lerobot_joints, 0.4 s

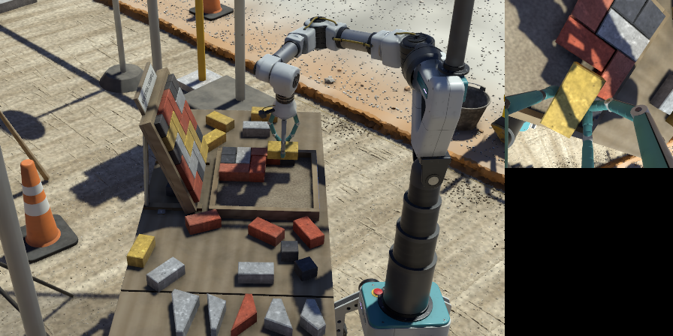R joints 81 48 -83 110 -102 104 -25, 444 -208 971, -2 -22 -98, -8 -97 22, 31, tips 0 -56 199, 4 1 198, -5 1 198. Torso joints 406. Base. Camera 647 1798 2288, -4 -82 -58, -100 5 0
{"j1.pos": 81.2, "j2.pos": 48.0, "j3.pos": -82.7, "j4.pos": 109.5, "j5.pos": -101.8, "j6.pos": 103.9, "j7.pos": -24.9, "grip.pos": 18, "thumb_x.pos": 0.0, "thumb_y.pos": -56.4, "thumb_z.pos": 199.5, "index_x.pos": 4.4, "index_y.pos": 0.9, "index_z.pos": 197.5, "middle_x.pos": -5.2, "middle_y.pos": 0.7, "middle_z.pos": 197.7, "t1.pos": 406.4, "forward.pos": 0.0, "left.pos": 0.0, "turn_left.pos": 0.0}

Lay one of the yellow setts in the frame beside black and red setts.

{"j1.pos": 79.7, "j2.pos": 47.8, "j3.pos": -83.5, "j4.pos": 108.9, "j5.pos": -103.3, "j6.pos": 102.4, "j7.pos": -25.3, "grip.pos": 17, "thumb_x.pos": 0.0, "thumb_y.pos": -33.3, "thumb_z.pos": 197.7, "index_x.pos": -6.4, "index_y.pos": -13.4, "index_z.pos": 190.1, "middle_x.pos": 5.9, "middle_y.pos": -14.5, "middle_z.pos": 190.1, "t1.pos": 406.5, "forward.pos": 0.0, "left.pos": 0.0, "turn_left.pos": 0.0}
